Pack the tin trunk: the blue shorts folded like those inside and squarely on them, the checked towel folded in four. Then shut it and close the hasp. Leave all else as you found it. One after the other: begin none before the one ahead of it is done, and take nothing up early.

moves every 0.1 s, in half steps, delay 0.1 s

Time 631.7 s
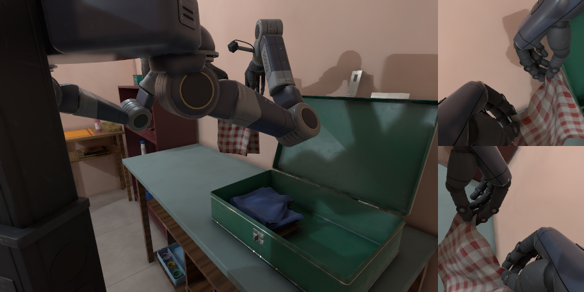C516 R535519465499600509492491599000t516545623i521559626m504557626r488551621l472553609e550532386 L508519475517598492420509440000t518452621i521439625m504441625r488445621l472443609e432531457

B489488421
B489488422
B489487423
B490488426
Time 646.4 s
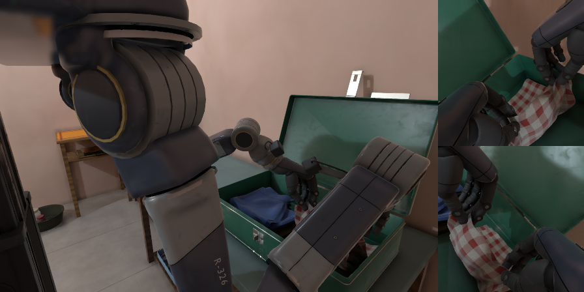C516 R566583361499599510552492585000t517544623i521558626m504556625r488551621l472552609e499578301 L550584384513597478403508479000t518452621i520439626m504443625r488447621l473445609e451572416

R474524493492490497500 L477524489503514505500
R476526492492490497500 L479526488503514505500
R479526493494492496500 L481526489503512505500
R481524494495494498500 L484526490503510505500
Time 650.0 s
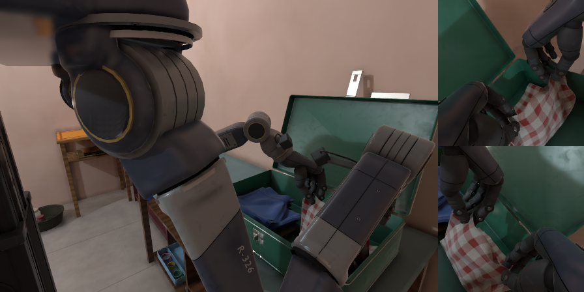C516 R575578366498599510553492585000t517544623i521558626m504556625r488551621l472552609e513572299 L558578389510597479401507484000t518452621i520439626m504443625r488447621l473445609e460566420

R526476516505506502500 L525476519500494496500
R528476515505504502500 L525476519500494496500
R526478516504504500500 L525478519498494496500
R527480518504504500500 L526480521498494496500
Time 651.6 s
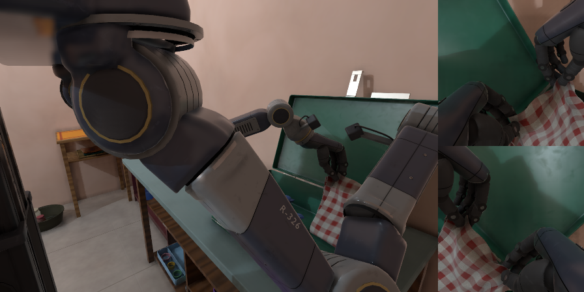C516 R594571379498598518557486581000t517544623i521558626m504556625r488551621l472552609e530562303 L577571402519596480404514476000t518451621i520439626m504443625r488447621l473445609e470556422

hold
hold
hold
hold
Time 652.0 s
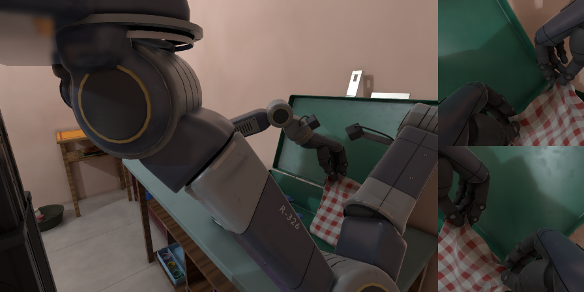C516 R594571379498598518557486581000t517544623i521558626m504556625r488551621l472552609e530561303 L577571402519596480404514476000t518451621i520439626m504443625r488447621l473445609e470556422

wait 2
R498496501502500499500 L498496501
R502482504507502496500 L500482504504498494500
R506470504512504492500 L504468507506494486500
R507464505515504490500 L506464508507494483500
R507466505517504489500 L506468508507494483500
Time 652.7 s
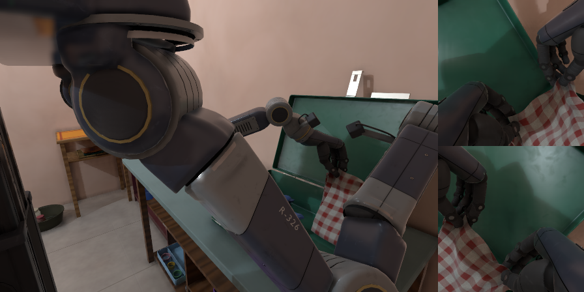C516 R595565380503597526558477578000t517544623i521558626m504556625r488551621l472552609e529562304 L578565404528595484406523474000t518451621i520439626m504443625r488447621l473445609e470556422

R509472505515504490500 L506472508507492483500
R510476506515504490500 L506476508507492483500
R508478507514504488500 L506478508507492483500
R505482506514506488500 L506480508507492483500
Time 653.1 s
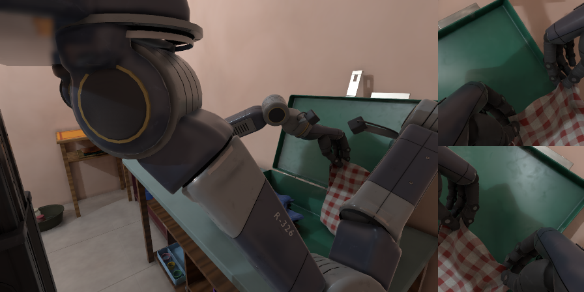C516 R598560382511592537558464573000t517544623i521557626m504556625r488551621l472552609e527564304 L581560406540591492412536470000t518451621i520439626m504443625r488447621l473445609e469558422

R507484505515506490500 L505484506509492482500
R508486507514506488500 L505486506509492482500
R508488507514506488500 L506488508507492483500
R507492505514506488500 L506492508506492484500
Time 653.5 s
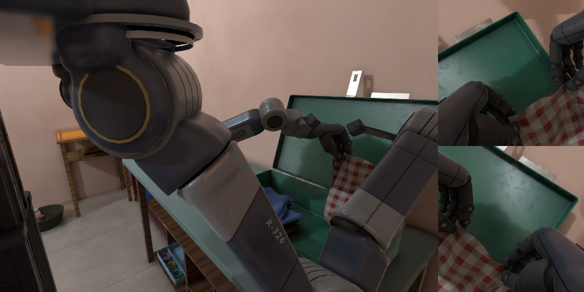C516 R601557383519587545558453567000t517544623i521557626m504556625r488551621l472552609e523567305 L583557407550586499418548468000t518451621i520439626m504443625r488447621l473445609e467560420

L502496504504496489500
R499496503
R498496501502500499500 L496498502
hold
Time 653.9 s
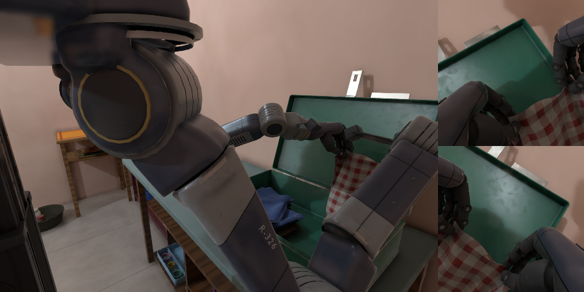C516 R602556384524584549557447563000t517544623i521557626m504556625r488551621l472552609e521569305 L584556408555583502422553468000t518451621i520439626m504443625r488447621l473445609e466561420

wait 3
L496498502
hold
hold
L496498502
R488502495 L487502495
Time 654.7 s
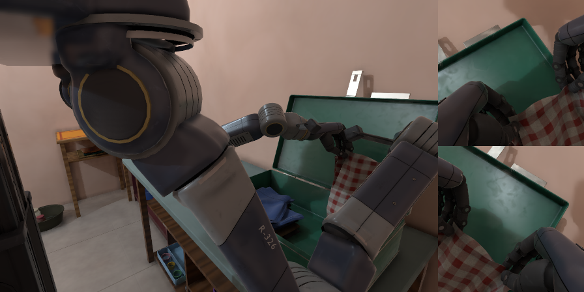C516 R602556384524584550557447563000t517544623i521557626m504556625r488551621l472552609e521569305 L584556408555583502422553467000t518451621i520439626m504443625r488447621l473445609e466561420

R474510484 L472508485e485514501
R457524472497500499500 L458524474501500502500e472524498
R447540464494498501500t500511496 L446540466498502505500
R444550463491496504500t500514494i499488495m500496498 L443552461495504509500
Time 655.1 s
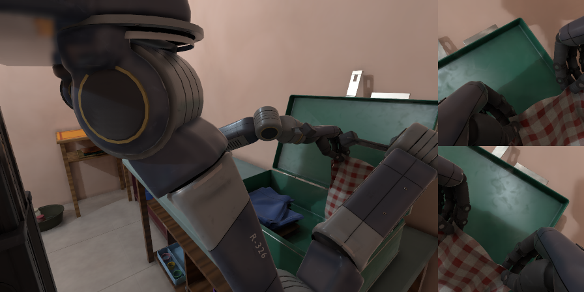C516 R594562378523585548557448564000t517544623i521557626m504556625r488551621l472552609e512574304 L576562403554584502420551468000t518451621i520439626m504443625r488447621l473445609e460566419

R448552466487496506500t501517493i499487495m500495498 L448552466496506511500
R452550470485496505500t501520491i499485494m500494497r500499500 L455548471495510513500
R455546475483494506500t501522489i498484493m500493497e466510494 L458544474494512514500
R459542480483492506500t502524488i498482493r500498499 L462542476494512514500
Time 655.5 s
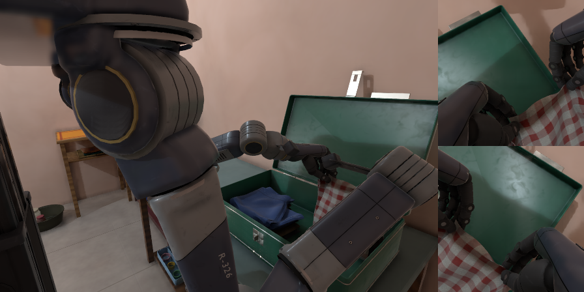C516 R584572372519589541557456570000t517545623i522557626m504556625r488551621l472552609e501578304 L567572396547588496415544471000t518451621i520439626m504443625r488447621l473445609e452571417

R462538481483492506500 L464538477494512516500
R463532484485492505500t502521490i499484494r500499500 L468532480496512515500
R468528485484490503500t501517492i498486494m501495498r500501501 L469528482496512515500
R469526486484490503500t500510496i499489496m500497499 L472526485496510515500
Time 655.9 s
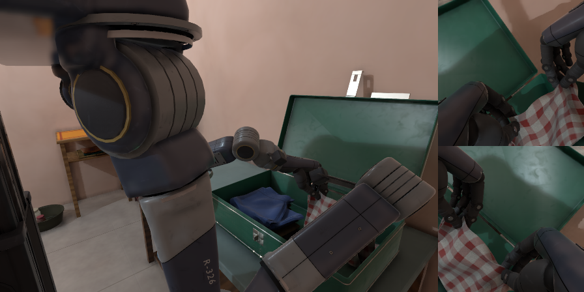C516 R576581367513595529553468579000t517545623i521557626m504555625r488549620l472552609e496579304 L559581391534593489408531478000t518451621i520439626m504443625r488447621l473445609e449573417

R471524490484492503500t500509497i499490497 L475524485498510514500
R473522491484492503500 L476524487498512514500
R475520490484492503500t500510496 L476520487496512515500
R475520490487492504500i499489496l500499500 L476520487497510512500
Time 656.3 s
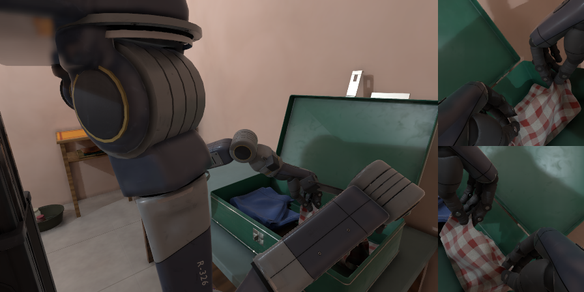C516 R571586364510598520549478584000t516545623i521558627m504555625r488550621l472552609e494580305 L554586388524596485404522485000t518451621i520439626m504443625r488447621l473445609e448574417

R475520490488492503500 L479518488499508512500
R475520490488492503500 L479520488499508512500
R477520489490494503500 L480520486498508510500
R477520489490494503500 L480522486500508509500
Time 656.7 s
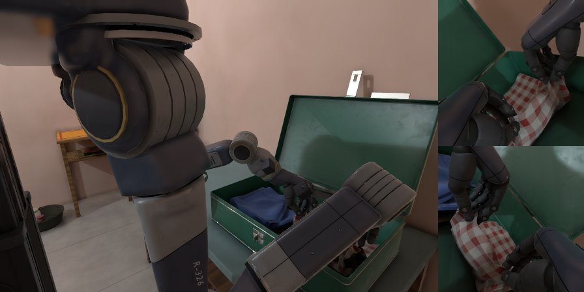C516 R565592361506599511544488589000t516545623i521557626m504555625r488550621l472551609e491581305 L549592384513597482401512491000t518451621i520439626m504443625r488447621l473445609e447574417

R477520489490494503500 L480520486500508509500
R479520488490496503500 L480520486500508509500
R479520488493496504500 L480520486502508508500
R477520489493496504500 L480520487502506508500
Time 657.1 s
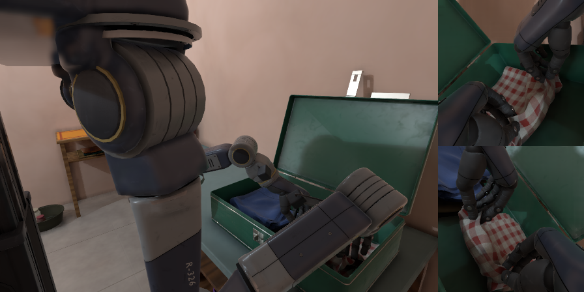C516 R561596359504600505542494591000t516545623i521558626m504555625r488550621l472551609e487581307 L545596381506598482400506497000t518451621i520439626m504443625r488447621l473445609e446575417

R480518490494496501500 L480520487501504506500
R485514492496498500500 L486514489502504504500
R491506495 L493504495
hold
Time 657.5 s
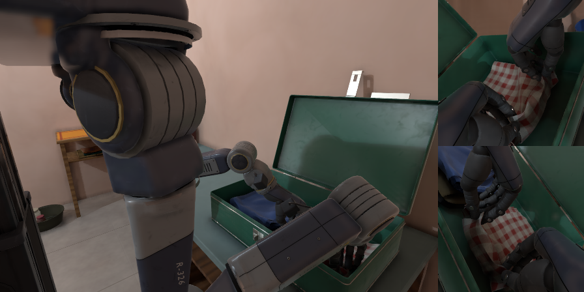C516 R558600357502600501540498592000t516545623i521558626m504555625r488550621l472551609e484582309 L542600379502599483400502500000t518451621i520439626m504443625r488447621l473445609e445575416

hold
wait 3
L499498498
hold
hold
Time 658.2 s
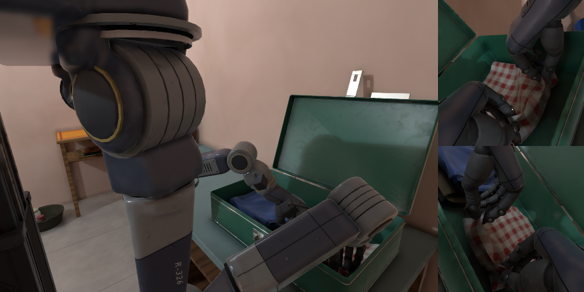C516 R558600357502600501540498592000t516545623i521558626m504555625r488550621l472551609e484582309 L542600379502599483400502500000t518451621i520439626m504443625r488447621l473445609e446575416

hold
R493502499495498503500 L493502499498502505500
R489504496492496506500 L488504495497502508500
R490506494492494506500 L490506494497502508500
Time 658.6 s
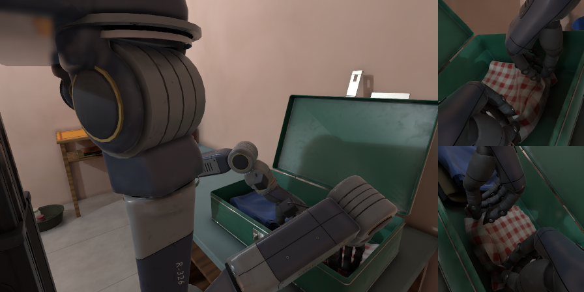C516 R557600356500600498538502592000t516545623i521558626m504555625r488550621l472551609e485582308 L541600378499598482400499501000t518451621i520439626m504443625r488447621l473445609e446575416

R490506494490494507500 L491508495497502508500
R491508495489496505500 L491508495497502508500
R492510497489496505500 L493510495499502507500
R493512499490496507500 L494512496499502507500
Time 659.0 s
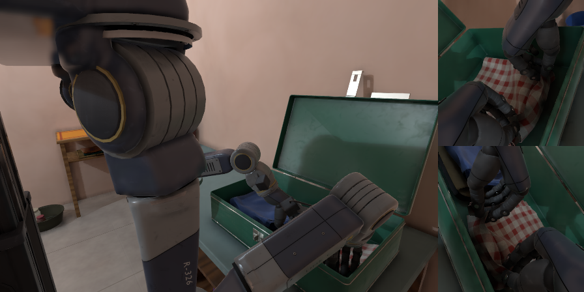C516 R555603355495599489534512593000t516545623i521558626m504555625r488550621l472551609e488581307 L539603377492598481400492503000t518451621i520439626m504443625r488447621l473445609e448574416

R495510498491496504500 L495512498499502507500
R496506497495498503500
Rt500510496 L497500499498500501500
hold
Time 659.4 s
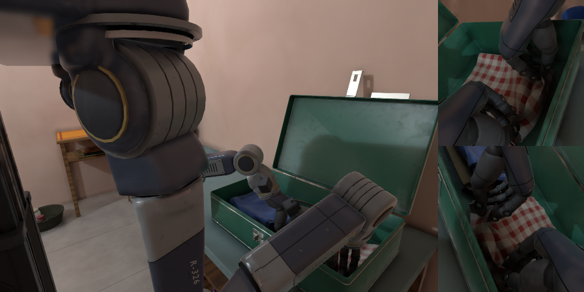C516 R555604354493599486533516593000t516545623i521558626m504555625r488550621l472551609e490581306 L539604377489597480401490504000t518451621i520439626m504443625r488447621l473445609e448574416

R496498502
hold
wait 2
R496500502
hold
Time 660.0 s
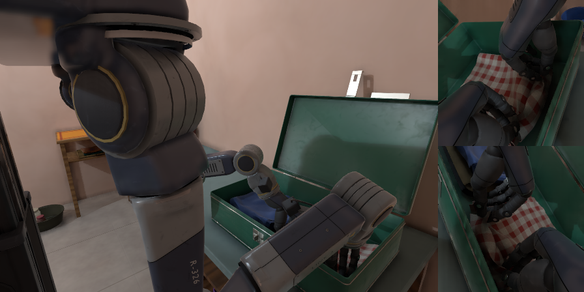C516 R554604355493599486533516593000t516545623i521558626m504555625r488550621l472551609e490581306 L539604377489597480401489504000t518451621i520439626m504443625r488447621l473445609e448574416

hold
R498498501
hold
Rt500508497i500490497r500501500l500501500 Lt500484492i500517494r500499500
Rt500501499i500494497m501500499r500504501l500504500 Lt499495498i500512497m500503499r500497500l500498500
Rt499493501i500498499m501502500r500507501l499507500 Lt497508502i501506498m501500500r500495500l500495500
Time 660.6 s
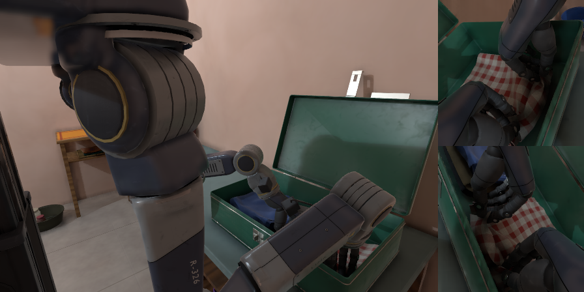C516 R554604355493599486533516593000t516544623i521557626m504555625r488553621l472554609e490581306 L539604377489597480401490504000t518453621i521439626m504443625r488445621l473444609e448574416

Rt499491501i500500499m500503500r500507501l500507500 Lt497512503i500503499m500499500
Rt499492501l500505500 Lt497512503i500503499r500497500
Rl501503500 Lt498509502
Rt500495500i500504500m500504500r500504500l501505500 Lt500506500i500497500m500496500r500496500l500496500
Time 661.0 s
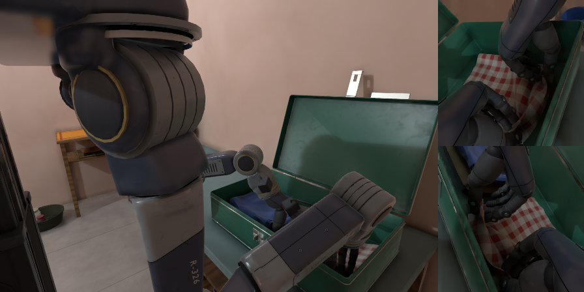C516 R554604355493599486533516593008t515535624i521558625m504558625r488559622l472560609e490581306 L539604377489597480401489504009t515466625i521442625m504442625r488441621l473440609e448574416

Lt500503500i500496500
R498496501t500495500i500506500m500506500r500506500l500506500 L498496501t500504500i500493500m500494501r500494500l500494500
R498494501t500496500 L498494501t500503500
R498490501 L498490501i500497500m500497500
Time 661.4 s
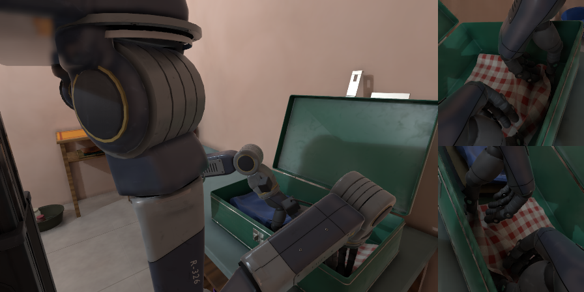C516 R554604355493599486533516593019t515530624i521563625m504564625r488564622l473566609e490581306 L539604377489597480401490504019t515470624i521436625m504436626r488436621l473434609e448574416

R498486501 L498486501
R498482501 L498482501e509494509
R497478499 L497480499
R497472499 L498474501
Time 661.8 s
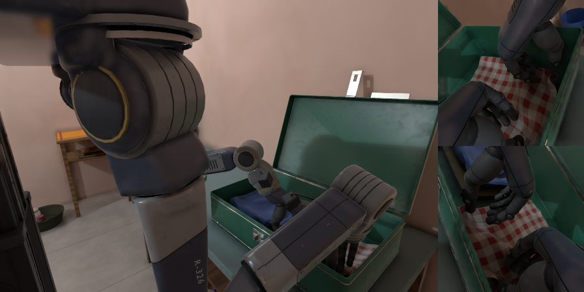C516 R554600355493599486533516593021t515529624i521564625m504565625r488565622l472567609e492580305 L539600377489597479401490504021t515471624i521435625m504435625r488435621l473433609e450573417

R500464500 L498464501
R501458502e536488482 L499456503
R501454502 L501452502
R502446504 L504446503
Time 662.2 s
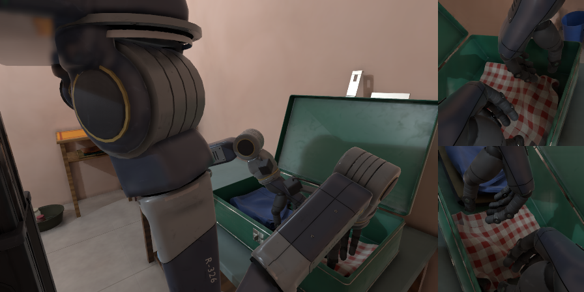C516 R555592355493599486533516593021t515529624i521564625m504565625r488565622l472567609e499578303 L539591377489597479401490504021t515471624i521435625m504435625r488435621l473433609e453570418

R505438506 L505438506
R510432511 L509432509
R513430514 L514430511
R512446510 L512446510
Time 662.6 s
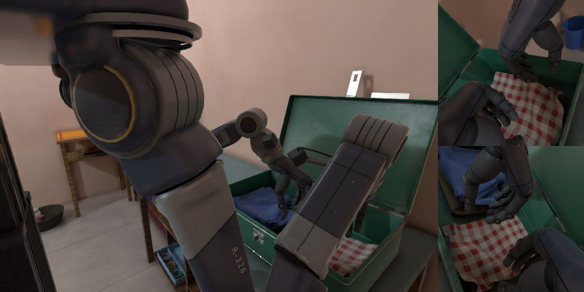C516 R558577357493599486533516593021t515529624i521564625m504565625r488565622l472567609e513573301 L542577379489597480401490504021t515471624i521435625m504435625r488435621l473433609e461565420

R504474505 L503476505
hold
L496498500
hold
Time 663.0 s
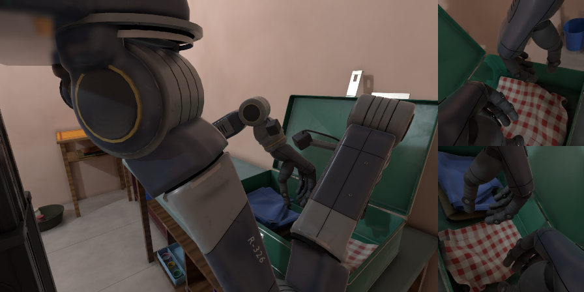C516 R558574358493599486533516593021t515529624i521564625m504565625r488565622l472567609e516571301 L543574379489597480401490504021t515471624i521435625m504435625r488435621l473433609e463563421

hold
hold
R499500498 L499500503
hold
hold
